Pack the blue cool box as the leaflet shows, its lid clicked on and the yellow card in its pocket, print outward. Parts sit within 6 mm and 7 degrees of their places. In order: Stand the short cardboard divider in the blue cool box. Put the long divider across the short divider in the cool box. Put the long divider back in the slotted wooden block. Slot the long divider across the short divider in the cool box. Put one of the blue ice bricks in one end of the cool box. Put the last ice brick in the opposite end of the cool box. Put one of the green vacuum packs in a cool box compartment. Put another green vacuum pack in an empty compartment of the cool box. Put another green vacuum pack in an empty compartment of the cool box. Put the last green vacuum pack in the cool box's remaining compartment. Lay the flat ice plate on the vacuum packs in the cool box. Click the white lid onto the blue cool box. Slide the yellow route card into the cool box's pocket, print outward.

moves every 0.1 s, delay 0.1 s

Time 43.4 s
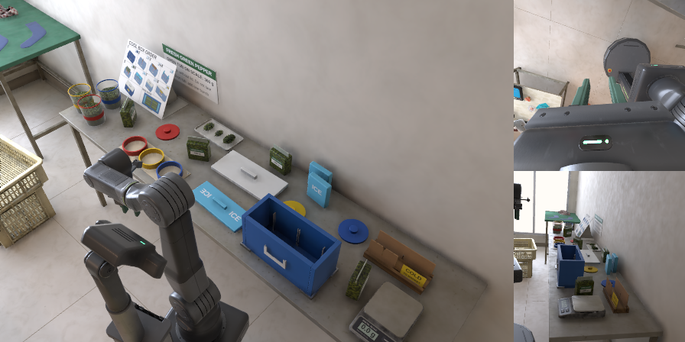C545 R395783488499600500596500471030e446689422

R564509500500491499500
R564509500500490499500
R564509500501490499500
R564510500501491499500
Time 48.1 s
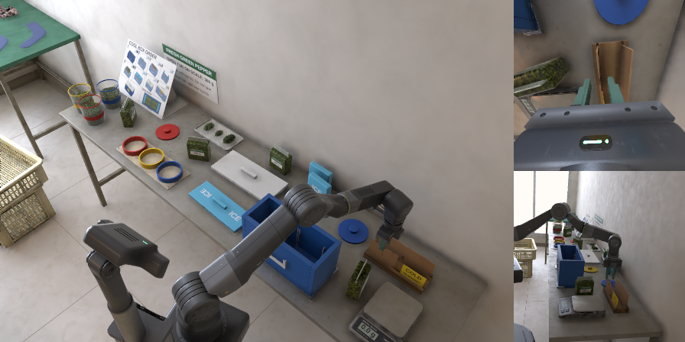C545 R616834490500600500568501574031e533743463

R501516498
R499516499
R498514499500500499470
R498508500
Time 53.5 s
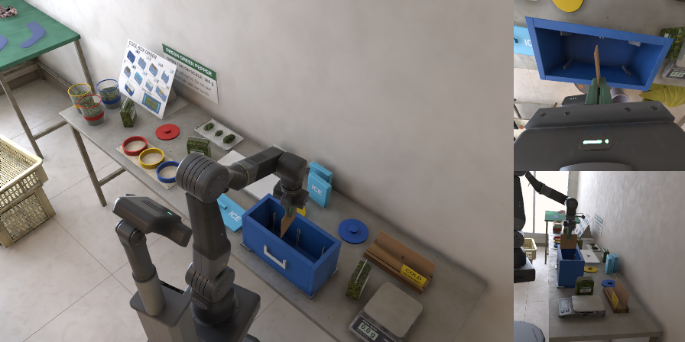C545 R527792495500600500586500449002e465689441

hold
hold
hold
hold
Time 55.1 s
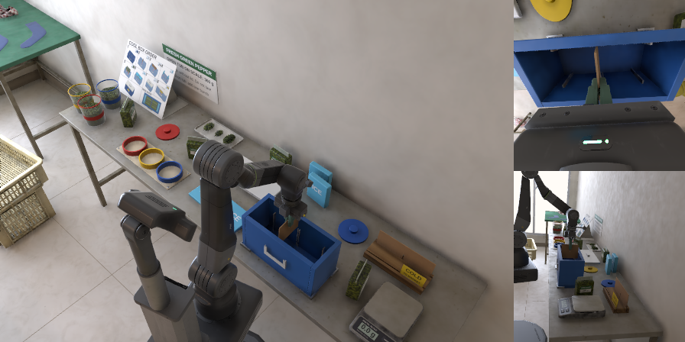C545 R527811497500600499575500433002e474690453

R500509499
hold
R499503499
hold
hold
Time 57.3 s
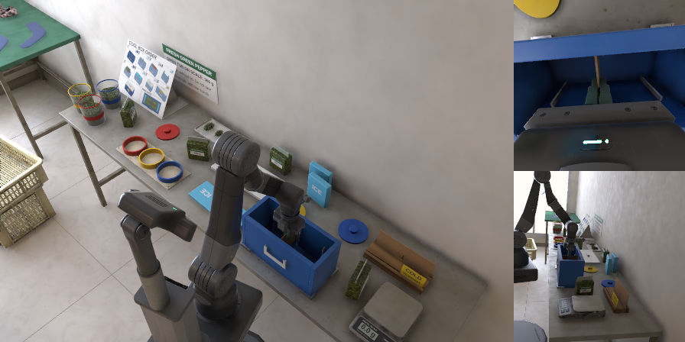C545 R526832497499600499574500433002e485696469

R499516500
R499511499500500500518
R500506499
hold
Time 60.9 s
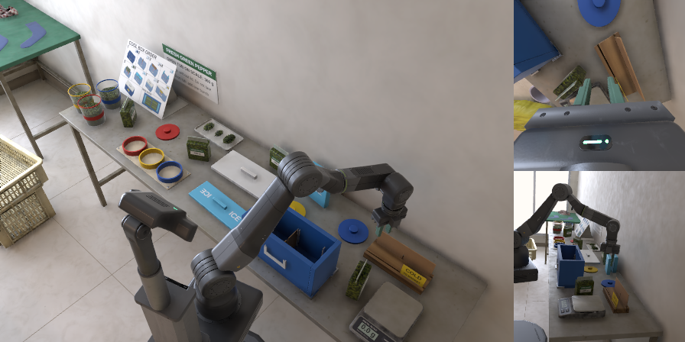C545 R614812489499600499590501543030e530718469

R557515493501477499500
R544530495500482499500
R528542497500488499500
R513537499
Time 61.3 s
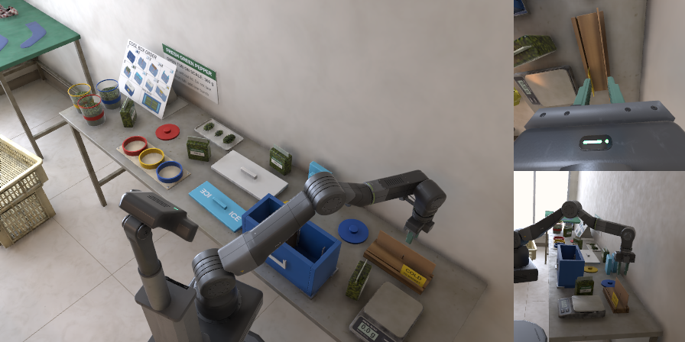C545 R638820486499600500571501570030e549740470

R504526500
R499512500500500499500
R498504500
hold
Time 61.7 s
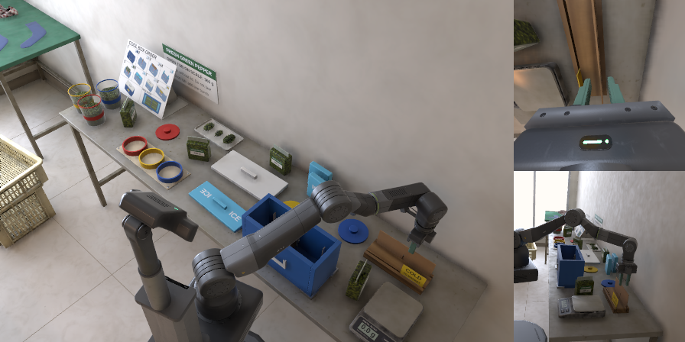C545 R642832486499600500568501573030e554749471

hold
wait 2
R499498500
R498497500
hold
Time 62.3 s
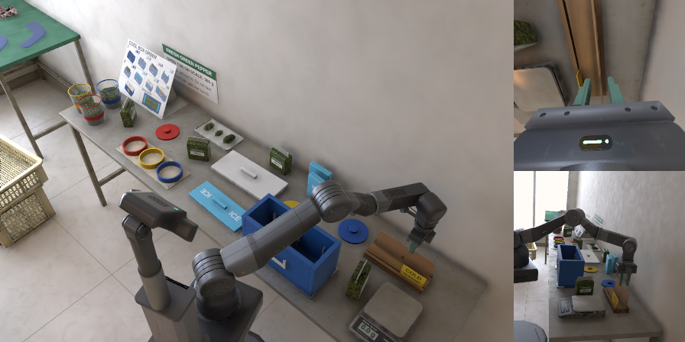C545 R642832486500600500568500573030e554748471

hold
hold
R499507500500499500500
R498514501
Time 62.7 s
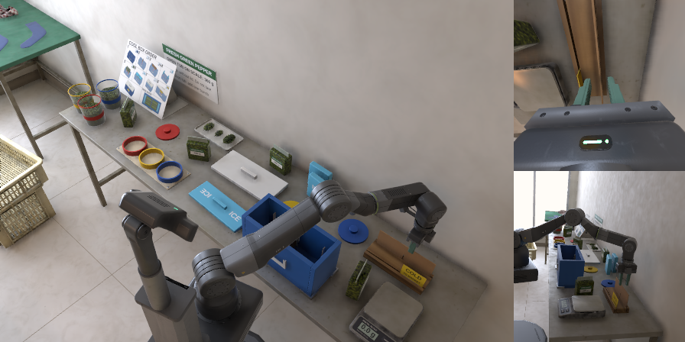C545 R642832486500600500568500574030e554748471

R498517501
R498514500501500499470
R499509499
R499503499500500500500
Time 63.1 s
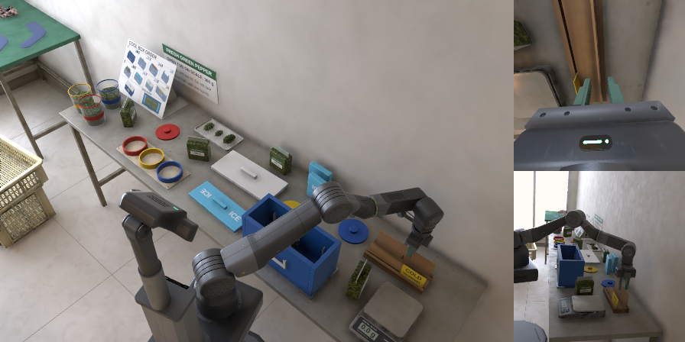C545 R642840486500600500567500574030e555750472

R499501500
hold
hold
hold
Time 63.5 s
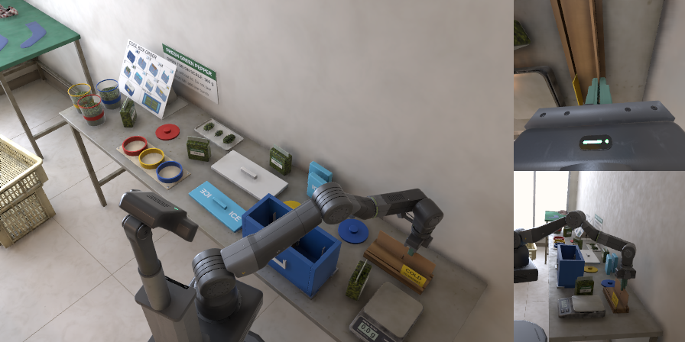C545 R642840487500600500567500574002e555751472

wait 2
R498489499
R498478499
R499463499
R499451500
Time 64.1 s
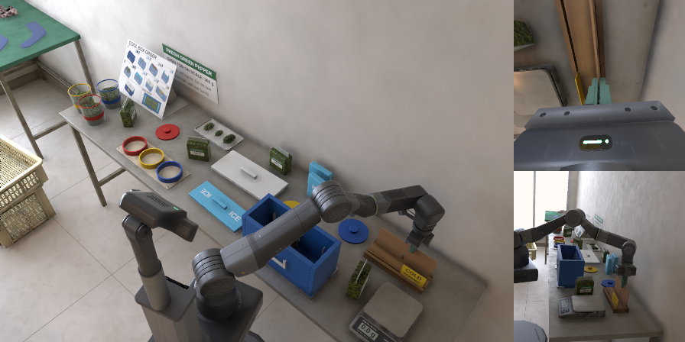C545 R642834486500600500567500574002e554749472

R496442500
R493440500
R485442501
R475446502
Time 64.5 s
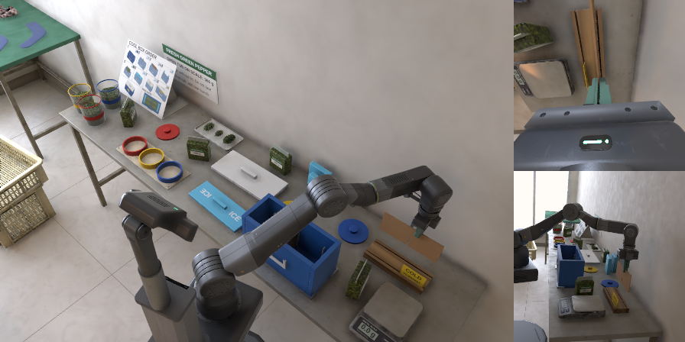C545 R640809486500600500567500574002e550741470

R462454503
R452465503
R444477503
R441486504
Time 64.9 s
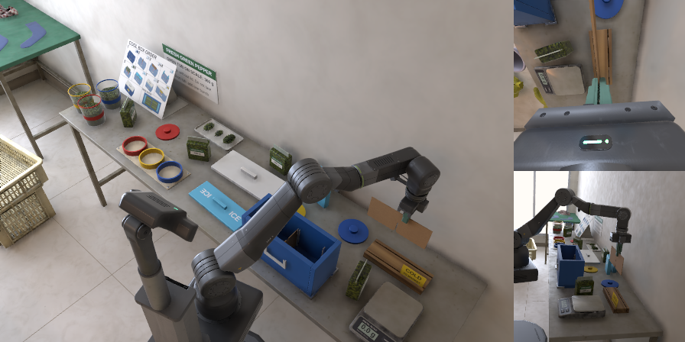C545 R622791488501600500567499574002e535722468

R439493505
R439496505
R439497504
R439497504
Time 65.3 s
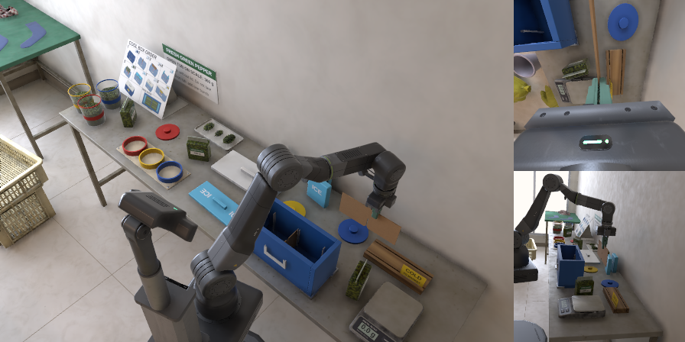C545 R596789490501600500567499574002e513705464

R439496504
R439496504
R439497505
R439497505
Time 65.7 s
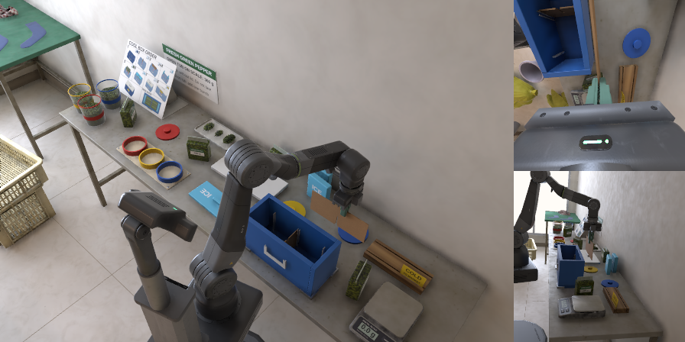C545 R569788491501600500567500574002e492695458

R439497505
R439497504
R442498504
R449501504
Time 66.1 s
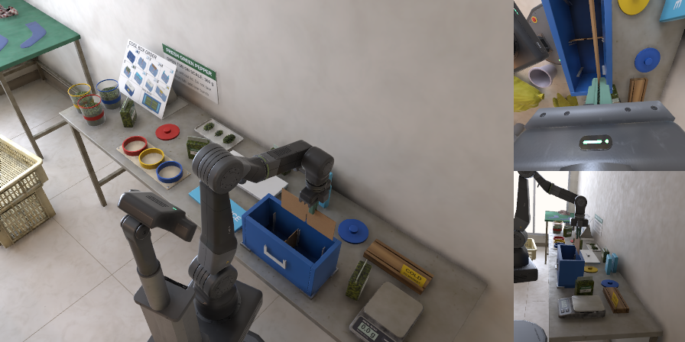C545 R542787493501600500567500574002e473690448

R467508503
R485514502
R496511501
hold
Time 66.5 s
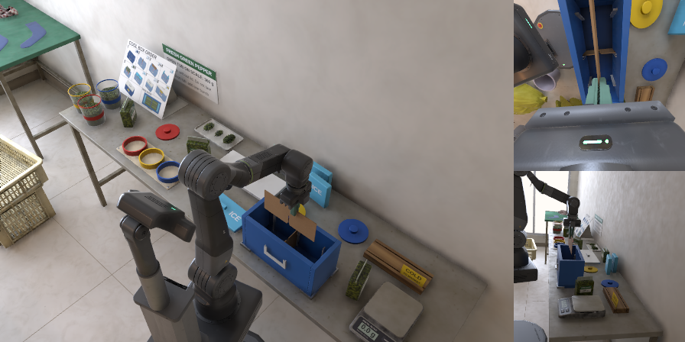C545 R530791494500600500567500574002e466689442

hold
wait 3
R500501501
R501501501
hold
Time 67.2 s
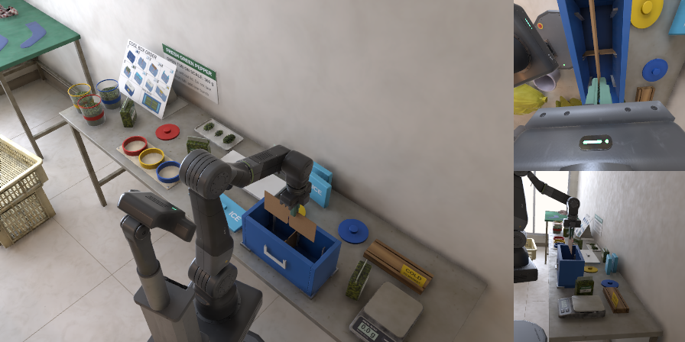C545 R530791494500600500567500574002e466689443

hold
hold
R499509500
R499520500
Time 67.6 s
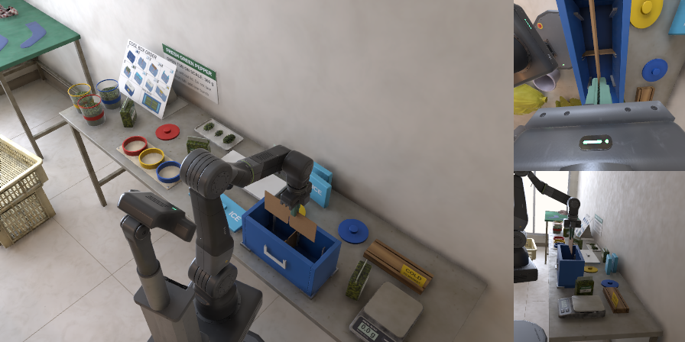C545 R530792494500600500567500574002e467689443

R499530500
R500535500
R500534500
R500529499
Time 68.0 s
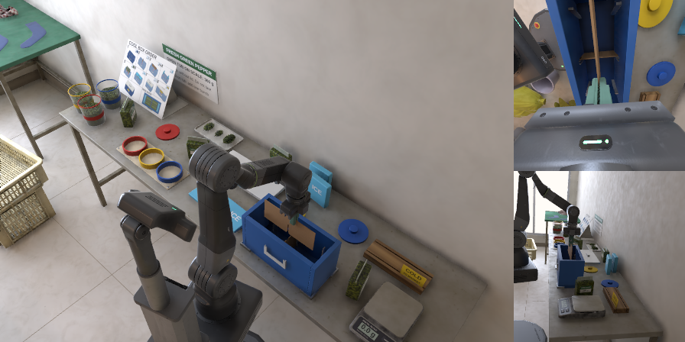C545 R530806494500600500567500574002e472690449

R499523499
R499520500
R499522500
R500526500
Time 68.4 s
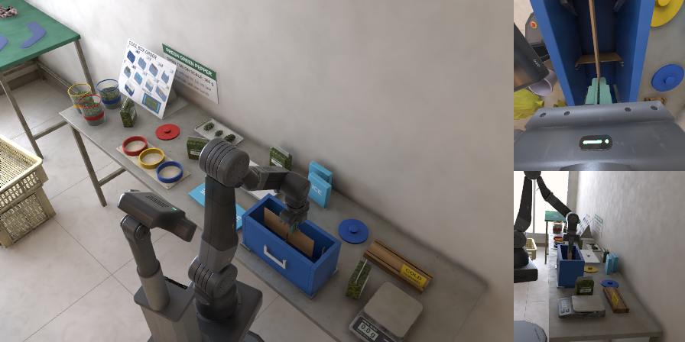C545 R530816494500600500567500574002e477691455

R500530500
R500531500
R499528499
R499524499
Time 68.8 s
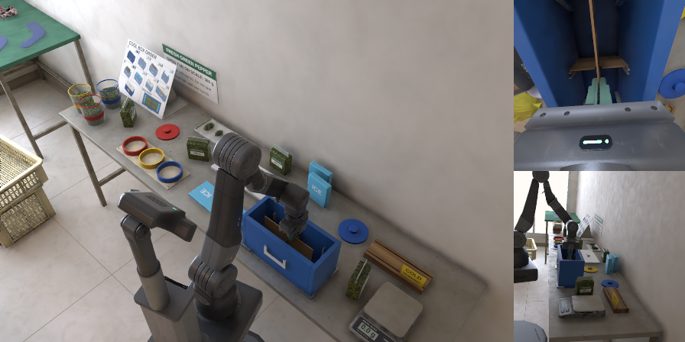C545 R530830494500600500567500574002e485694465

R499519500
R499513500500500500514
R500506499
R500502499
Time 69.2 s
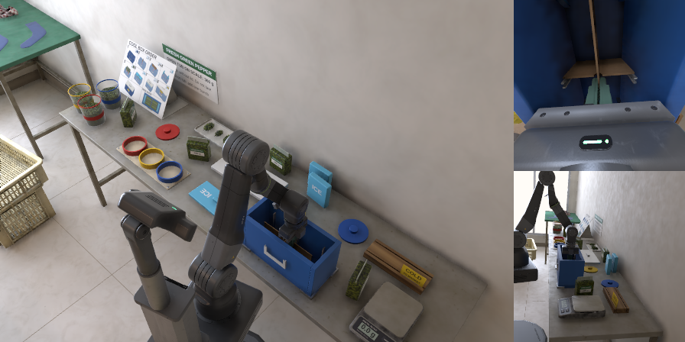C545 R530837494500600500567500574002e490698472

hold
hold
hold
hold
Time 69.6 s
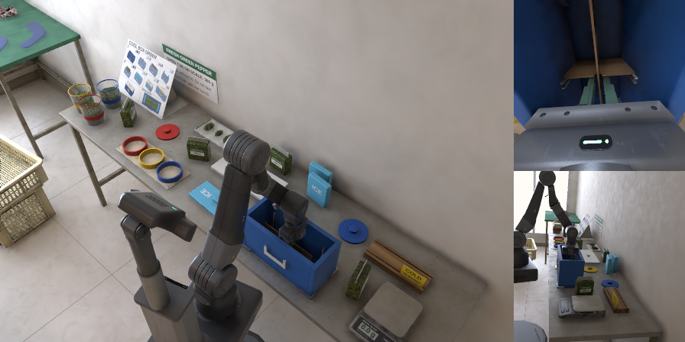C545 R530838494500600500567500574016e491698472

hold
hold
hold
R499499499
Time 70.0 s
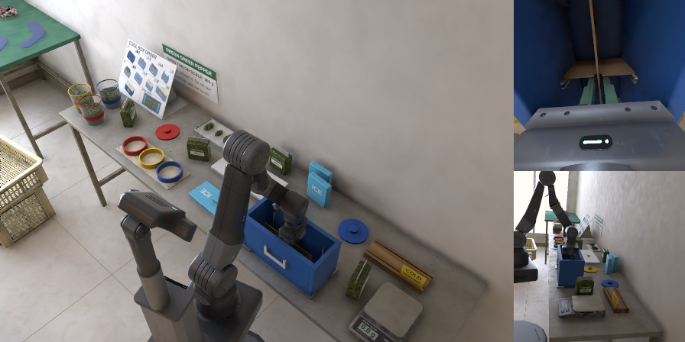C545 R530838494500600500567500574016e491698472

hold
hold
hold
R499500500500500500484
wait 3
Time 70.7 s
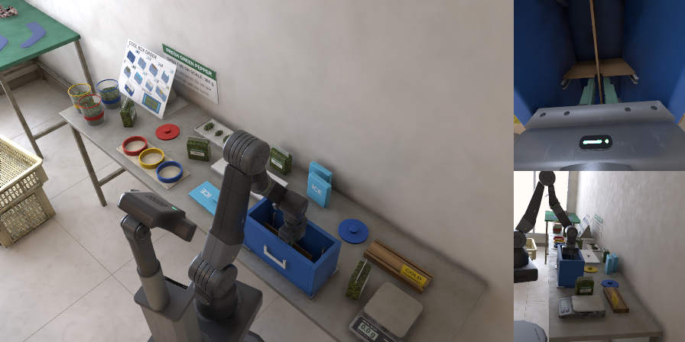C545 R530837494500600500567500574016e491698472

hold
hold
R499496499
R499490499
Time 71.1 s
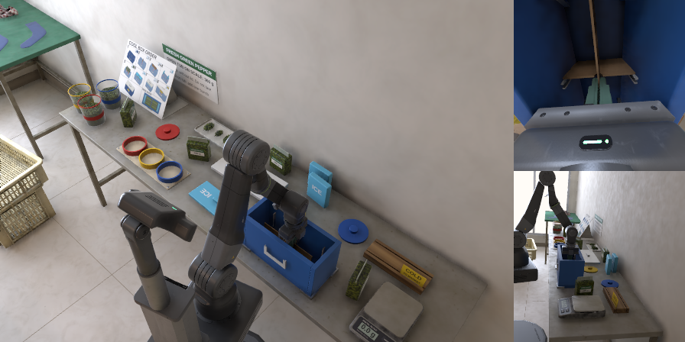C545 R530837494500600500567500574002e491698472

R500485499
R500484500
R499484500
R499483500
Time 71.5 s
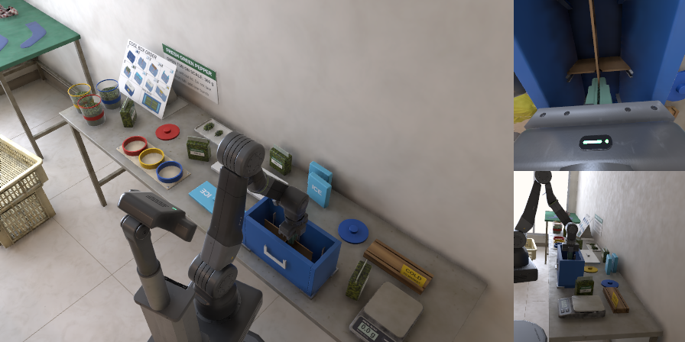C545 R530831494500600500567500574002e487696468

R500483500
R500485499
R499484499
R499480500
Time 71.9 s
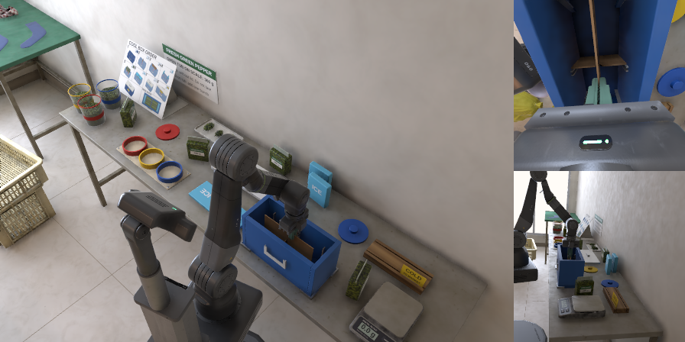C545 R530824494500600500567500574002e483693462

R500471500
R500458500
R502450499
R507449499
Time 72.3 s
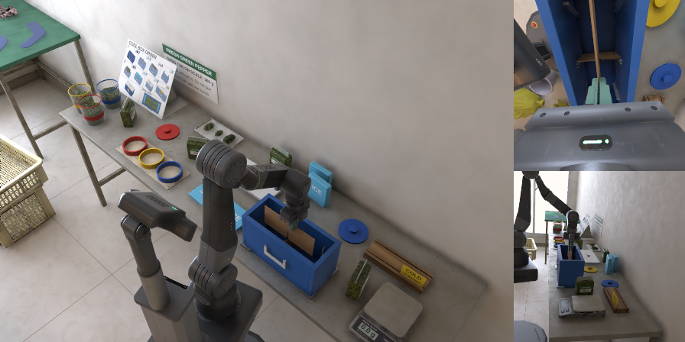C545 R530809494500600500567500574002e475690453

R519455498
R533465497
R544477497
R550489497
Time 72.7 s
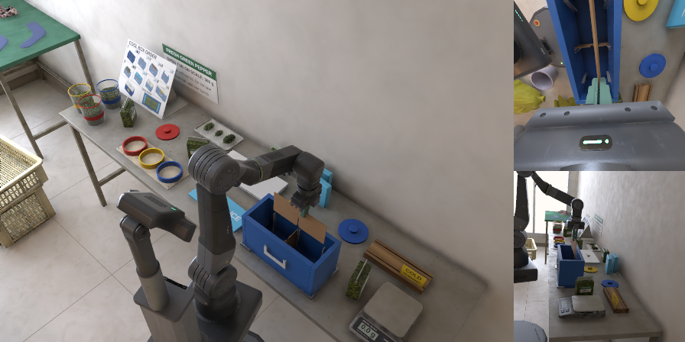C545 R541791493500600500567500574002e471689447

R553496496
R553499495
R552499495
R551498496
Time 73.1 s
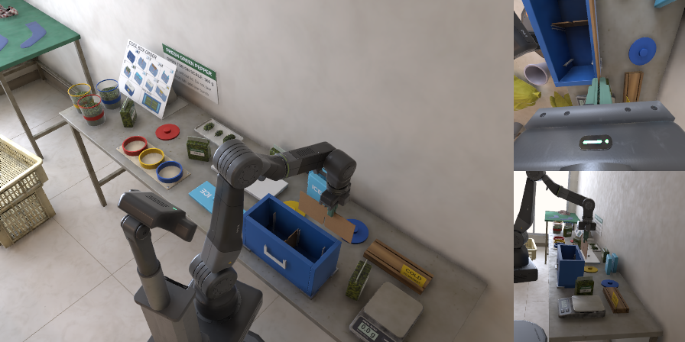C545 R565789491499600500567501574002e486692455

R552498496
R552498496
R551498496
R551498495
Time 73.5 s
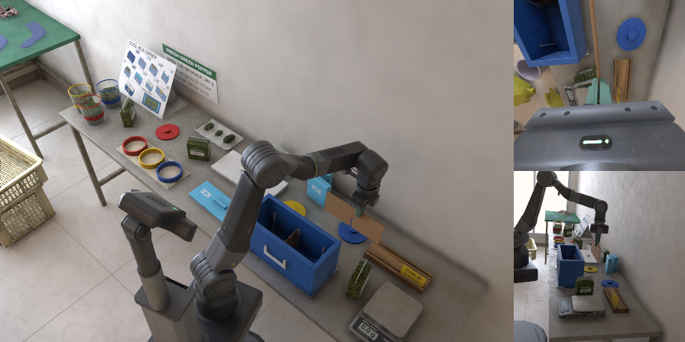C545 R588788490499600500567501574002e503699461

R551498495
R551498496
R551498496
R550500495
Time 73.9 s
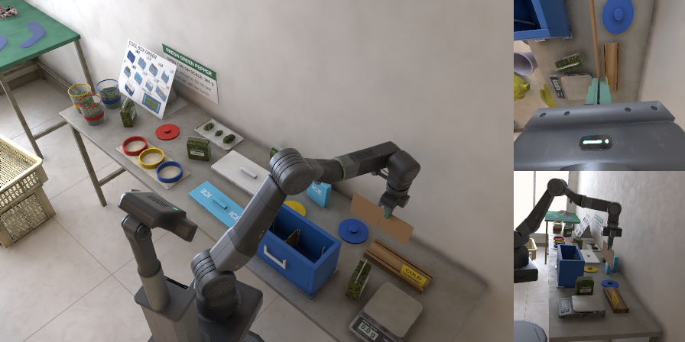C545 R612788488499600500567501574002e521710466

R549506495
R547515496
R541526497
R531537497500501499500
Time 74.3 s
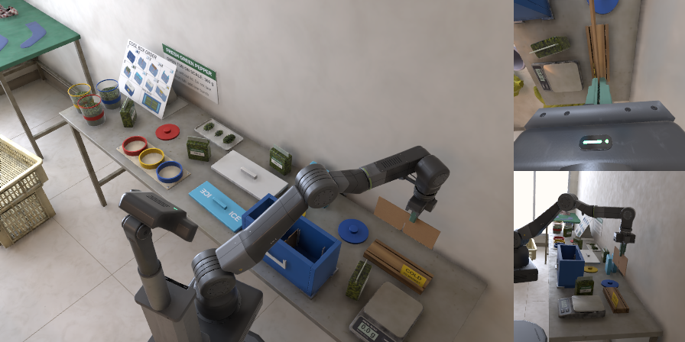C545 R634793487499600500567501574002e541728469

R519544498
R509548499
R503550499
R500551500
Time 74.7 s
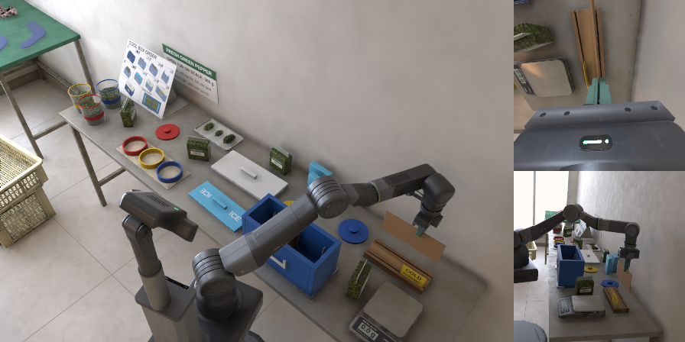C545 R642813486500600500568501574002e551742471

R498543500
R498531500
R499517500
R499507499
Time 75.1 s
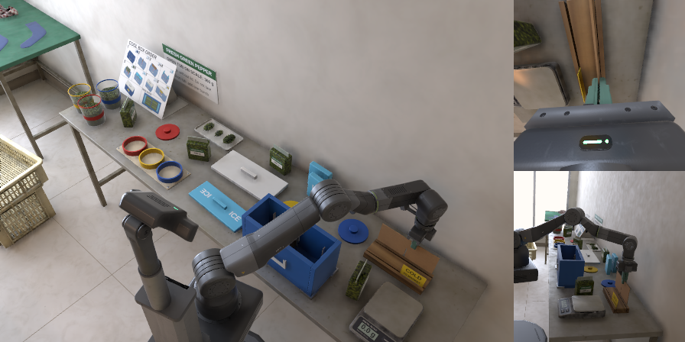C545 R642831486500600500568500574002e553747471

hold
hold
R498498500
R498501500
R498505500
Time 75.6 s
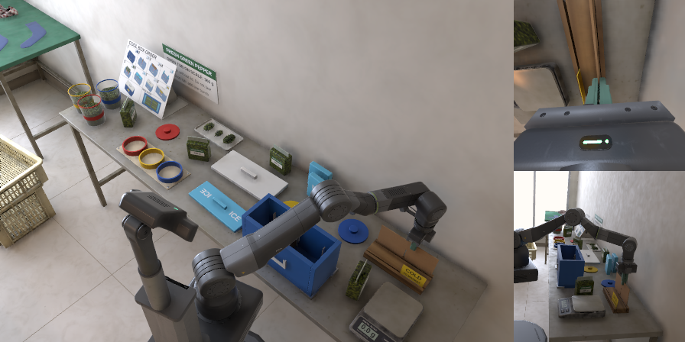C545 R642832486500600500568500574002e553748472

R498507500
R499508500
R499506500
R498502500
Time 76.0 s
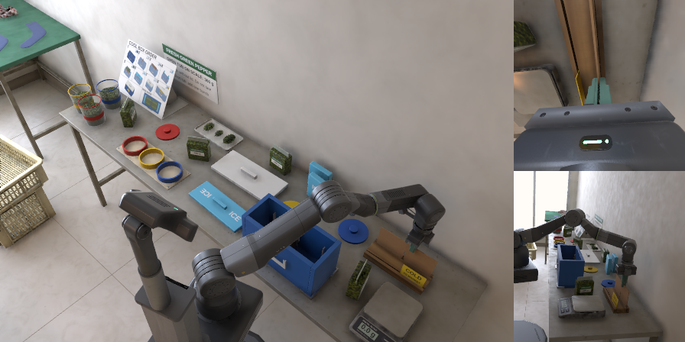C545 R642835487500600500568500574002e554749472

hold
hold
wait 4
R498498499
hold
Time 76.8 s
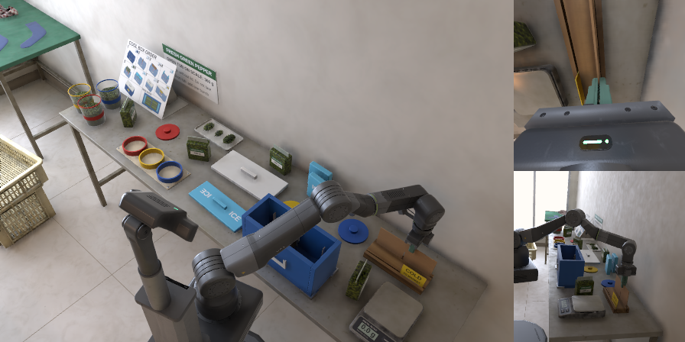C545 R642836487500600500568500574002e554749472

hold
hold
R499502500
R499506500
R498508500
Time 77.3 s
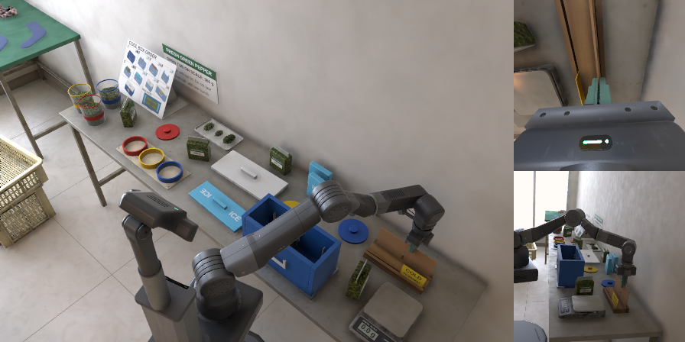C545 R641836487500600500568500574002e554749472

R498507500500499500528
R499504499
R499501499500500500500
hold
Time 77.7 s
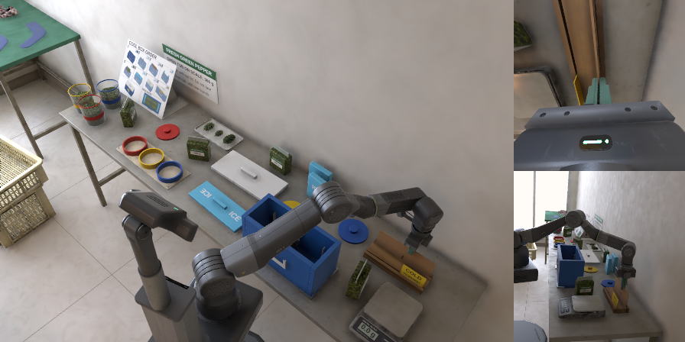C545 R641839487500600500567500574002e555750472

hold
hold
hold
hold
